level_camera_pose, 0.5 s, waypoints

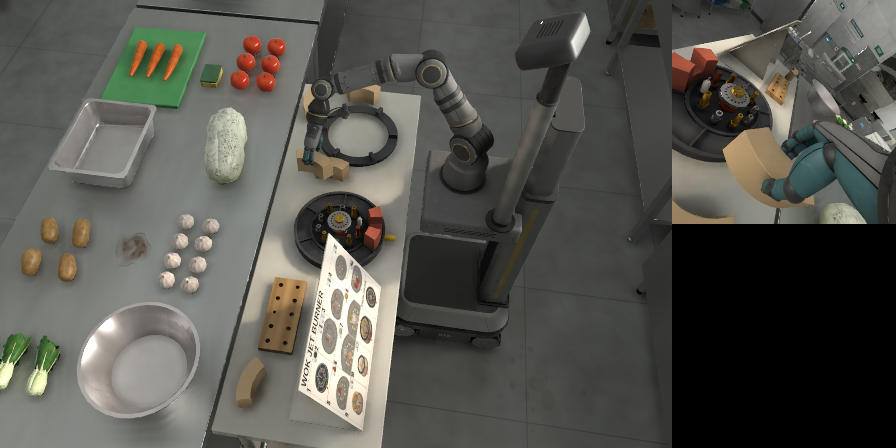R -86 1396 1184, 0 100 1, -42 1 -91, 33, tips 13 16 104, 17 61 105, 3 62 106. Base. Camera 1560, -1 83 56, 100 1 0
R479849546500600501458501409033t500500500i500500500m500500500 B500500500

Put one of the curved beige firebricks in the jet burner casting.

R488849529500600500533500406018t502525493i500484496m500491497
